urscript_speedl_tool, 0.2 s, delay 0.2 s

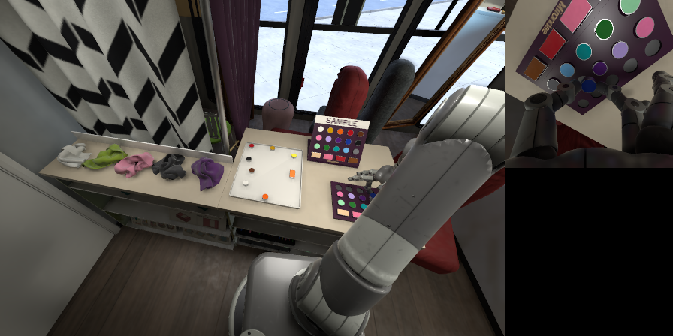R 547 707 411, -1 100 2, -51 -2 86, 26, tips 0 -26 176, 30 113 166, 0 23 178, -30 113 166. Base. Camera 771, 0 78 62, 100 0 0

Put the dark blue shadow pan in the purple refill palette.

speedl(in_tool([-0.006, -0.004, 0.026, 0.00, 0.00, 0.00]), a=5)
rq_move(237)
set_thumb([0.000, 0.000, 0.000])
set_index([0.000, 0.000, 0.000])
set_middle([0.000, 0.000, 0.000])
set_ring([0.000, 0.000, 0.000])
set_base([0.000, 0.000, 0.00])
